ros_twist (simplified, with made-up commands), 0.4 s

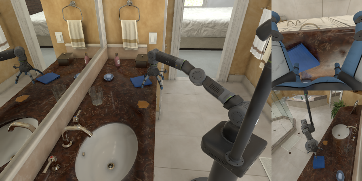R 690 56 927, 0 0 -100, 7 100 0, 150, tips 0 -107 133, 107 0 133, 0 107 133, -107 0 133. Camera -231 940 1684, 67 -51 -54, -62 -78 -3

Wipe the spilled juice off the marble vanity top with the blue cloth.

twist: {linear: {x: -0.004, y: 0.030, z: -0.023}, angular: {x: 0.00, y: 0.00, z: -0.31}}
gripper: {position: 0.150}
thumb: {thumb_x: 0.000, thumb_y: 0.000, thumb_z: 0.000}
index: {index_x: 0.000, index_y: 0.000, index_z: 0.000}
middle: {middle_x: 0.000, middle_y: 0.000, middle_z: 0.000}
ring: {ring_x: 0.000, ring_y: 0.000, ring_z: 0.000}
